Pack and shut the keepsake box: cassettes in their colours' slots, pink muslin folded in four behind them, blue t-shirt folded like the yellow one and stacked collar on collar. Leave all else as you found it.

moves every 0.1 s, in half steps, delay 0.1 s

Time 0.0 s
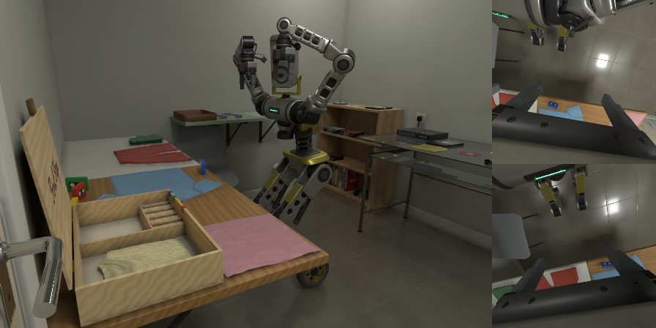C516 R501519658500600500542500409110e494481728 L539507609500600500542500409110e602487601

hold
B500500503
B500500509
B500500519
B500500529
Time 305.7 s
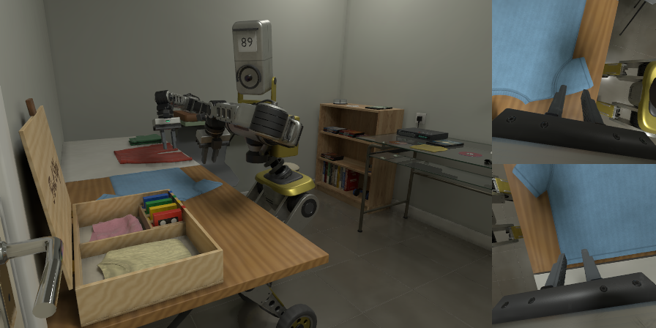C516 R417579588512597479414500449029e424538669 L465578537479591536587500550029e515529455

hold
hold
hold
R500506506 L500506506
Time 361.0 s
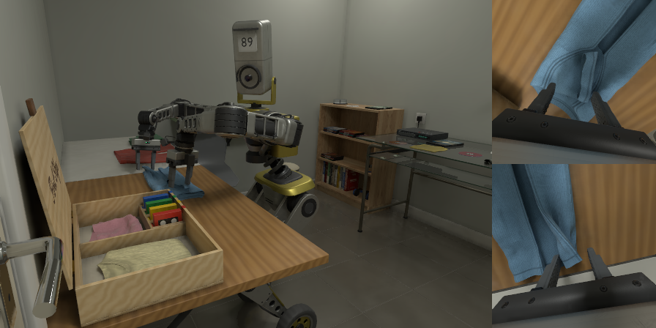C516 R392599581495598483414487450050e416543659 L440598525486599496559511580068e489532469

R510500508509502492500 L502500507508498490500
R512500508511500493495 L501502509509498490500
R515500511509500492500 L503502509509500490500
R519502513507500492496 L505502510509500490497
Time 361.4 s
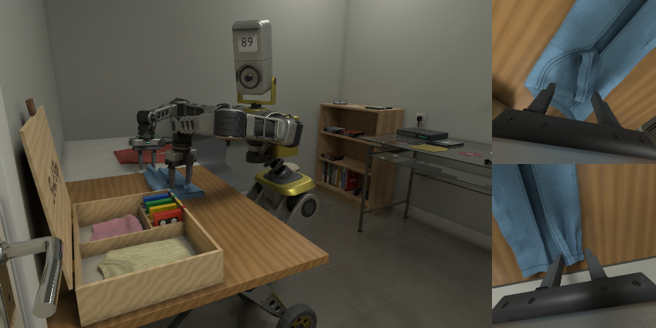C516 R395599583501600490414496450040e415542657 L440598527493600503559502581068e488534469

R523502514507500492500 L504504512509500490497
R527504515506500489497 L504504514508500490500
R529504516505500491500 L511504518504500493500e494498506
R529504516504500495500 L517506525501500498478
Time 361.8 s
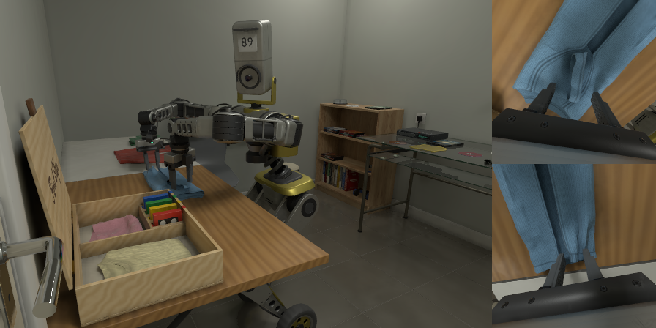C516 R401600586508600495414504450033e416543658 L442599531500600508558493581051e487535470

R529502516e510494514 L522506528
R529502516501500498497 L522504530500500500491
R527502515 L521502532
R521500513500500500500 L522502530500500500496
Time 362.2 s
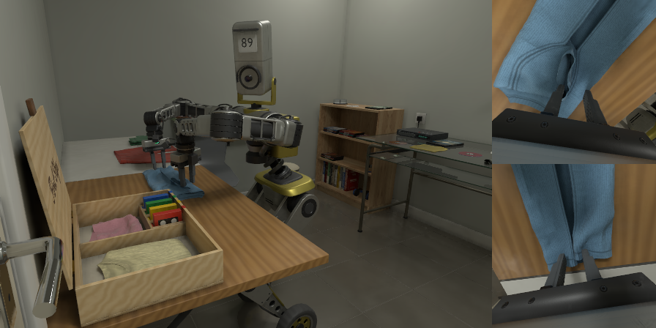C516 R407601589509600495413505450030e418542662 L446600537500600508558493581037e485535472

R518496510499500502500 L518500521
R515490507 L513494511499500502500
R511482504497500503500 L511486506497500503500
R510474503 L509476505495500503500
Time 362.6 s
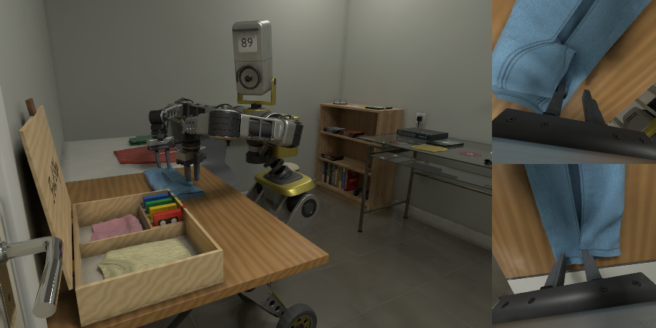C516 R410599591507600494413503450030e420542665 L450599540499600507558495581033e484533473

R510470503499500502500 L510468503495500503500
R508468502499500502500 L506464500497500503497
R504470501499500502500 L504466499497500501500
R502474501499500502500 L503470499497500501500
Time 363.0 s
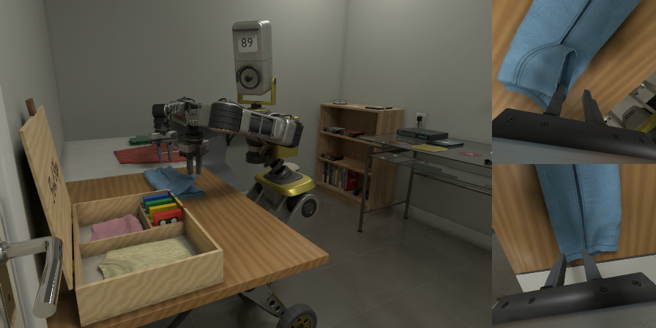C516 R412592592505600493413501450030e422541666 L451591541497600504559499581030e485528474

R501480498 L500476500
R501486498 L500482500
R501492498499500502500 L501490498498500499500
hold
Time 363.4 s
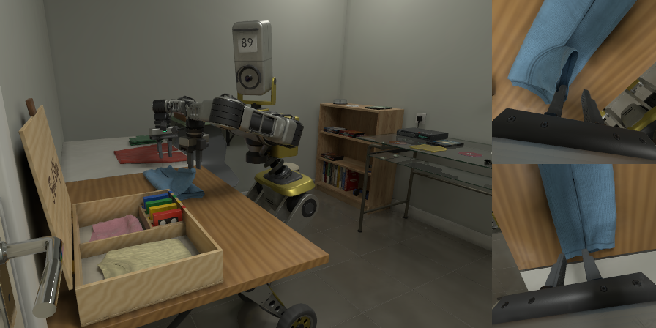C516 R412588591504600493413500450030e422540666 L452587540496600503559500581030e486526475

hold
hold
L498500499500498500500
R499500496499500497500 L498500499499494502500
R500500494 L497500497499492502500
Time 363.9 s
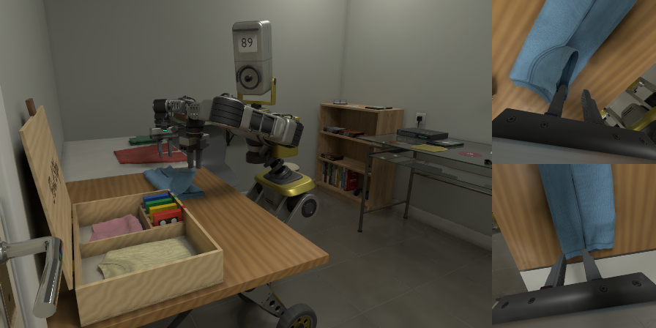C516 R412588591504600493413500450030e421540666 L451587540496600503558500582030e485526475

R501500492498500499500 L497502497502492501500
R501500490498500499500 L496500494502488501500
R502502488498500499500 L494500494500486500500
R502502486496500499500 L492500493500484500500
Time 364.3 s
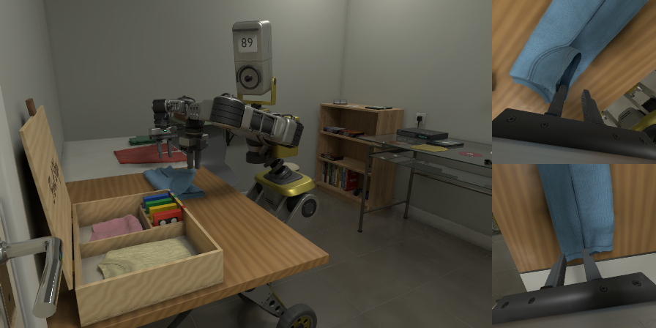C516 R412589589505599491413500450030e420540665 L450587539495600503550500587030e486526474

R502502486497500497500 L492502493500482500500
R502502486497500497500 L492500491500482500500
R502502486496500499500 L492500493500482500500
R502502486496500499500 L492500493499482502500
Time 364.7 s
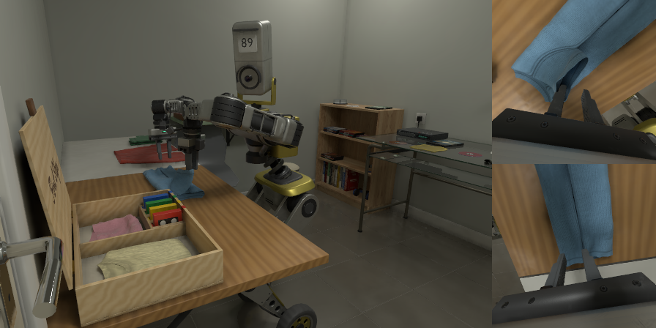C516 R413589586507599488413500450030e419540663 L448587538495600502537500593030e486526474

R502502486497500497503 L492502493499482502500
R502502486 L492502493500482500500
R502504486496500499500 L491502495500482500500
R502504488496500499500 L491502495500482500500e501488503
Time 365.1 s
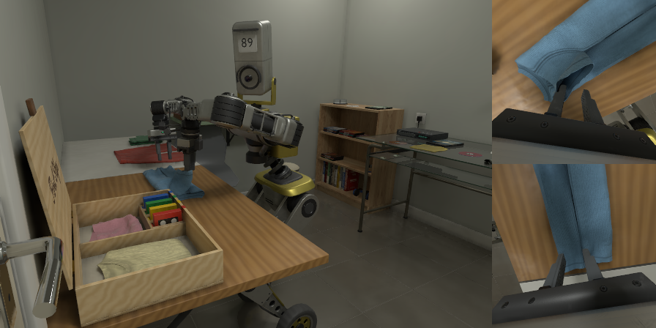C516 R413589583508599487413500450033e418540662 L447588536494600501525500597030e486525474

R502504488496500499500 L491500495499482502500e502490501
R502504488496500499500 L491500495501482503500e500498500
R501504490497500497500 L492504493502482501500
R502504488497500497500 L492504493500482500500
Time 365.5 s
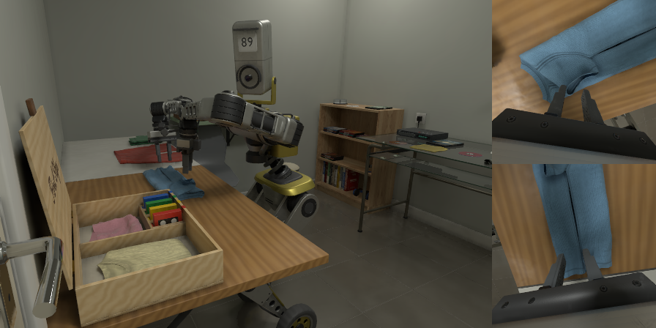C516 R414590580509598484413500450033e417540661 L445588535493600501512500599030e487524474

R502504488 L491502495500482500497
R501504490498500499500 L489502494499482502497
R501504490 L489502494499482502500
R501506490 L490504497500482500500
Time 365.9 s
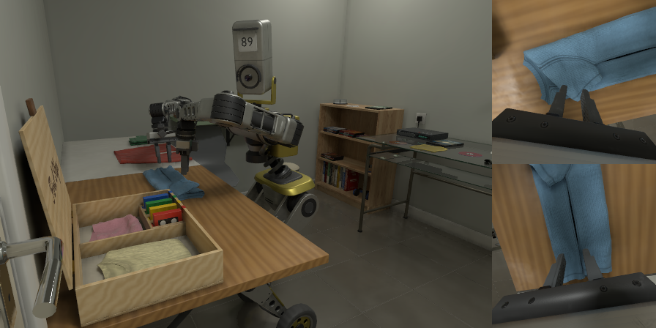C516 R414591577511598482413500450033e416540659 L442589534492600500496500600027e486524474

R501508492 L490506497500482500500
R502508492 L489508494499482502500
R502508492 L489508494499482502500
R501508492 L490510497499482502500
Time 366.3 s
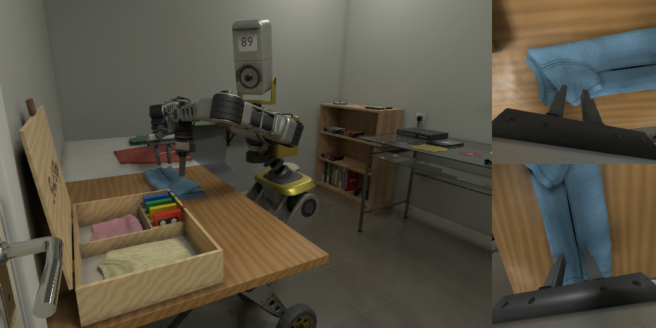C516 R414593576511598482413500450033e415540657 L440590533492600498482500598027e485524475

R501510492500500500503 L490512497499482502500
R501510492 L489514496500482500500
R501512492 L489514496500482500500
R501512492 L489514496499482502500
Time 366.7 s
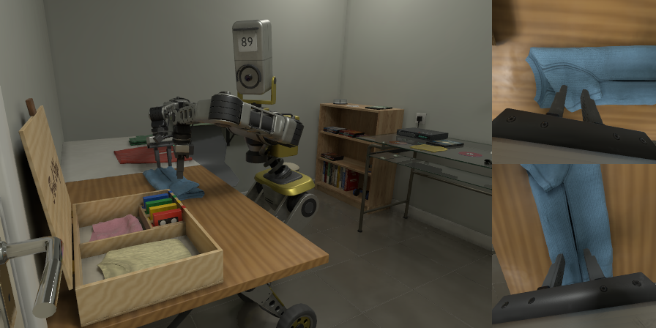C516 R414595574511598482413500450036e414541655 L438593532491600497468500595027e484525476

R502512492 L489514496499482502500
R502512494 L490514497499482502500
R501510496 L492512498499484502500
R501508496 L492510498502488501500
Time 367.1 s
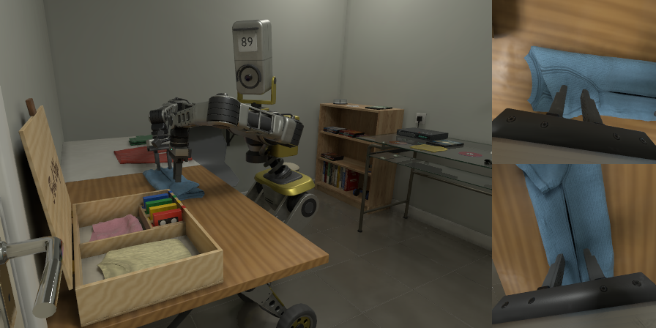C516 R415598573511598482413500450036e414542654 L436596531491599495457500590027e483526477

R501508496 L492510498502490501500
R501508498 L494508498500492500500
R499504497 L496504501498494499500
L498502499
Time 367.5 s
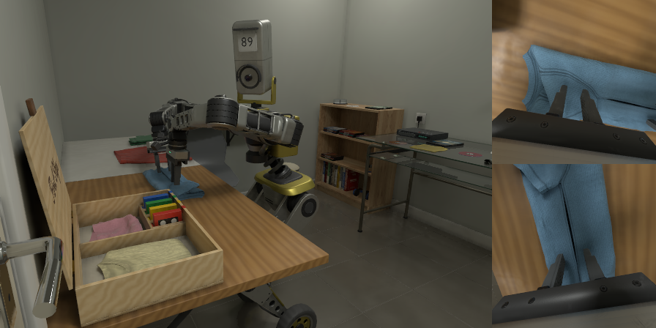C516 R415599572511598482413501450036e413542653 L434598531491599495450500587027e482527478

R500500500
hold
hold
R500502500 L500504500
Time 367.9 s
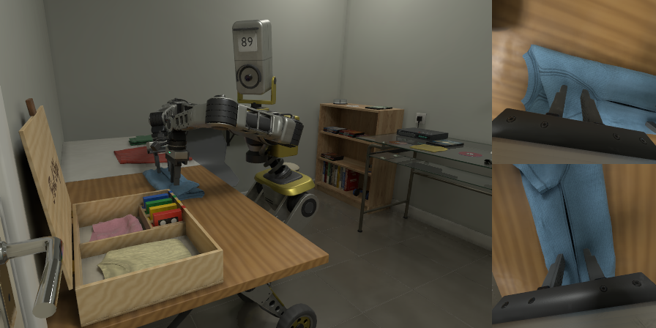C516 R415599572511598482413500450036e413542654 L434598531491599495450500586027e482527478

R500506500 L500510500
R500508500 L500512500
R500508500 L500512500
R500508500 L502512501
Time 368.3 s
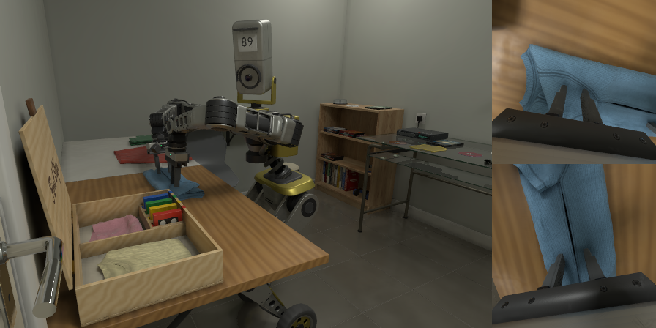C516 R415601572511598482413500450036e413543654 L434600531491599495450500586027e481528478

R500508500 L501510503
L499506502
hold
hold
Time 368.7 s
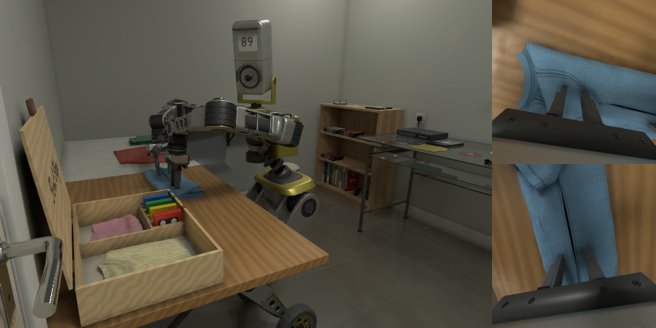C516 R415602572511598482413500450036e413543653 L434602531491599495450500586027e481529478

hold
R500502500 L500502500
R500504500 L500506500
R500506500 L500508500
L500506500
R500504500 L500508500
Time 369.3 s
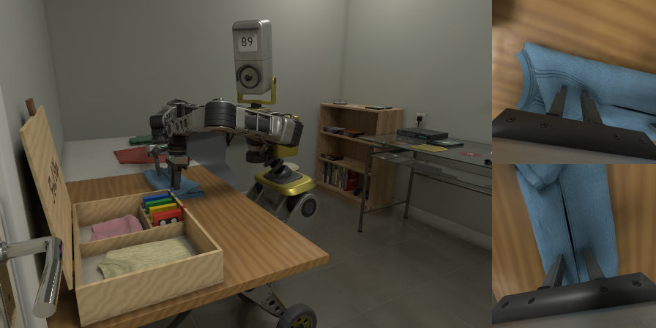C516 R415603572511598482413501450036e413543653 L434603531491599495450500586027e481530478

R501504498 L502510501
R501504498 L502508501
R500504500 L500508500
R500506500 L500508500
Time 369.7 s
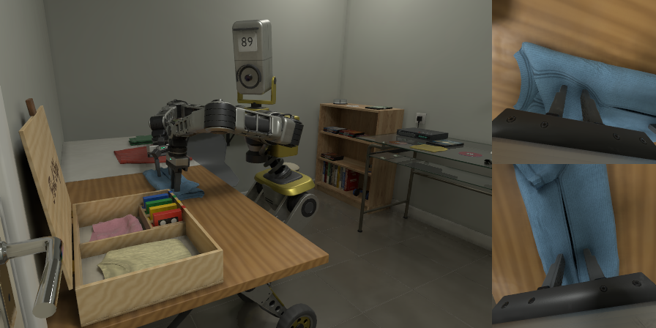C516 R415604572511598482413500450036e413544653 L434604531491599495450500586027e480530478

L502508501
R500504500 L502510501
R500504500
R500506500
hold
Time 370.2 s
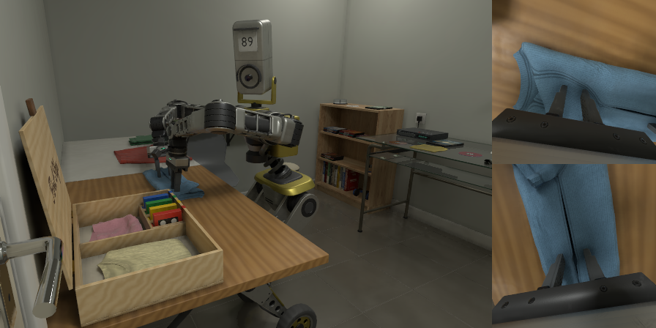C516 R415604572510598482413500450036e413544653 L434604531490599494450500586027e480530478

R500506500 L502512501
R500508500
R500508500500500500507 L502510501502500501496
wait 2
R500506500
hold
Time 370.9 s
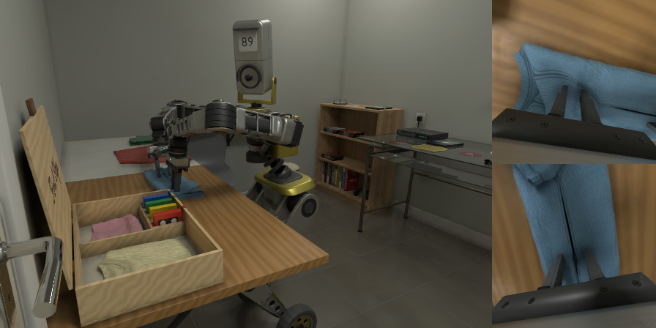C516 R415604572510598482413500450036e413544653 L434604531490599495450499586024e481530478

hold
hold
R500508500 L500510500
R500508500501500498508 L500510500501500498494
hold
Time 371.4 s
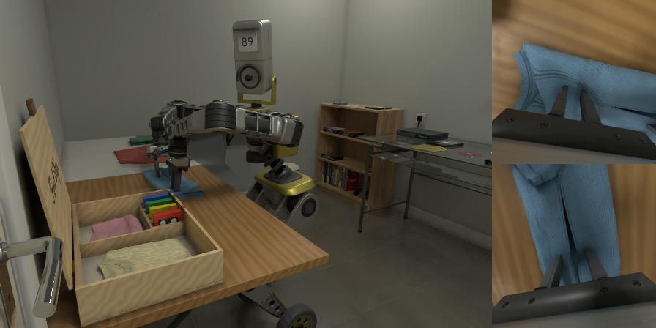C516 R415604571510598482413500450050e413544653 L434604531490599495450499586022e481530478

hold
R502508501500500500500
R502508501500500500508 L500510500500500500494
hold
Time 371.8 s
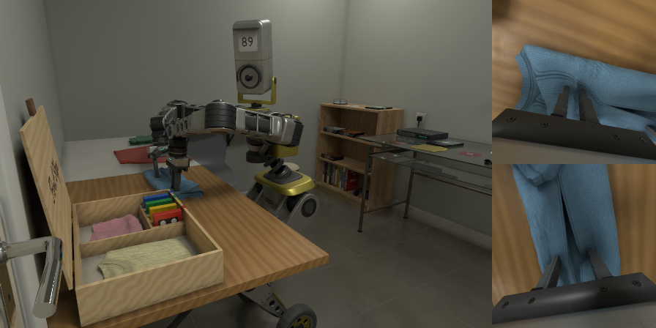C516 R415604571510598482413500450057e413544653 L434604531490599495450499586014e481530478

hold
hold
R500508500501500498508 L501510498500500500496
L501510498500500500504
L500510500501500498508
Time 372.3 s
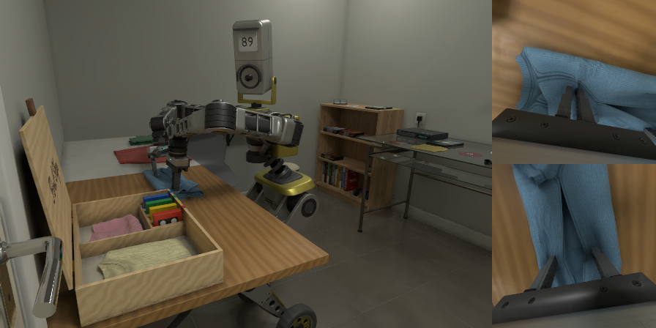C516 R415604571511598482413500450064e413544653 L434604531490599495450499586009e481530478

hold
R499508502500500500508 L500510500500500500490
hold
hold
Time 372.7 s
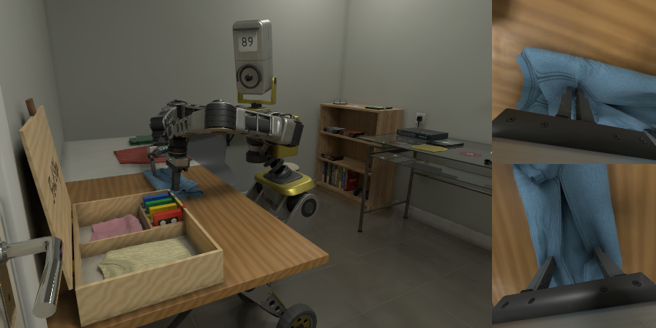C516 R415604571510598481413499450072e413544653 L434604531490599495450499586003e481530478

hold
R499508502501500498508
L502512501
R501510503
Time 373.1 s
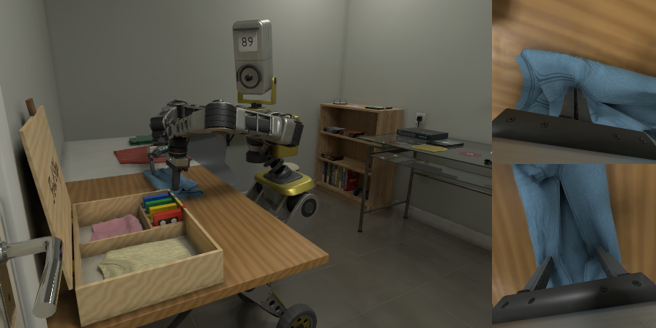C516 R415604571511598481413500450079e413544653 L434604531490599495450499586003e481530478

hold
L501510498
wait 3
L500502500
L500500500
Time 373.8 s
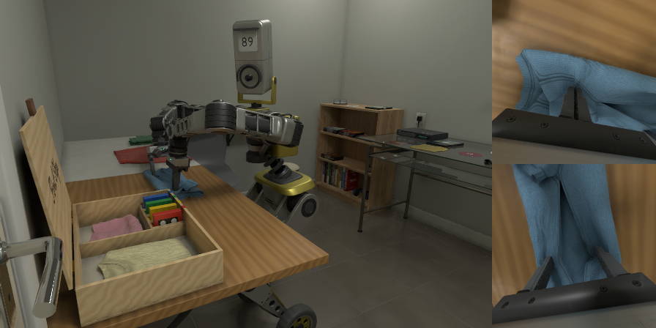C516 R415604571511598481413500450079e413544654 L434604531490599495450499586003e481530478

L498496499
L497488497
L493480496
L491478495
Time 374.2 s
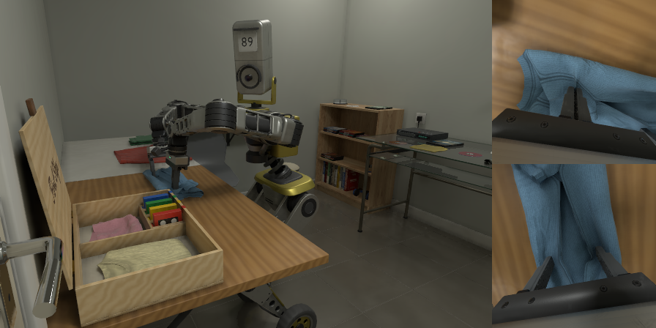C516 R415604571511598481413500450079e413544654 L433601530490599495450499586003e481529478

L485480493
L482482490
L480486489
L477488486
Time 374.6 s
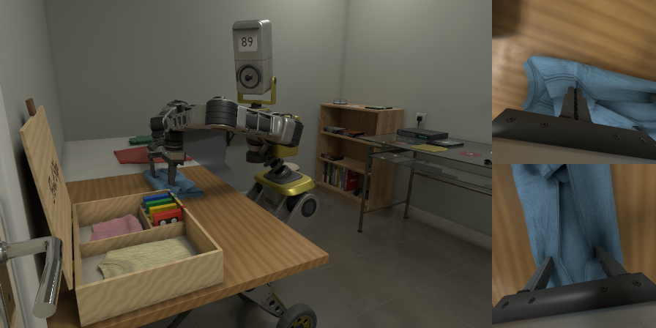C516 R415604571511598481413500450079e413544654 L429597528490599495450499586003e481528478

L475492486
L473496485
L471500484
L471502484
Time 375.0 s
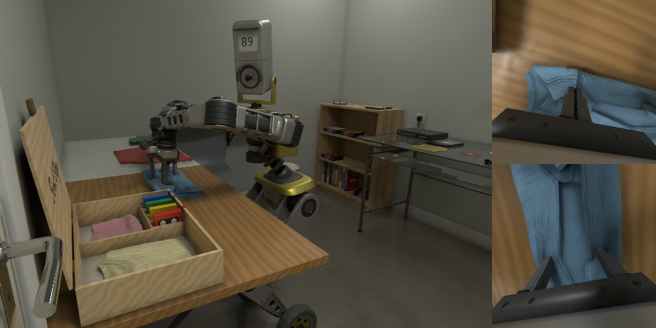C516 R415604571511598481413500450079e413544654 L424596525490599495450499586003e480529479

L477502486
L486502491
L499510497
L510520503
